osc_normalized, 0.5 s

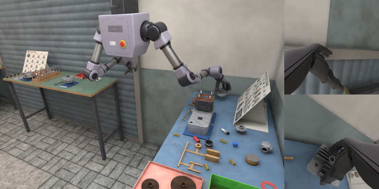R 506 -524 75, 1 -1 -100, 93 -36 1, 96, tips 15 -9 123, 26 107 124, 5 104 125, -15 98 122, -38 96 106. L 344 282 169, 24 63 -74, -96 26 -8, 96, tips 15 12 123, 26 -105 124, 5 -106 125, -16 -106 122, -40 -102 103. Base. Camera -955 -845 707, 72 55 -42, 59 -81 -6

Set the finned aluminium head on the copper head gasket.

[-0.131, 0.363, 0.511, 0.002, 0.000, 0.502, -0.77, -0.005, -0.012, 0.002, 0.000, 0.000, 0.000, 0.000, 0.000, 0.000, 0.000, 0.000, 0.000, 0.000, 0.000, 0.000, 0.000, 0.000, 0.000, 0.000, 0.000, 0.000, -1.00, 0.000, 0.000, 0.000, 0.000, 0.000, 0.000, 0.000, 0.000, 0.000, 0.000, 0.000, 0.000, 0.000, 0.000, 0.000, 0.000, 0.000, 0.000]
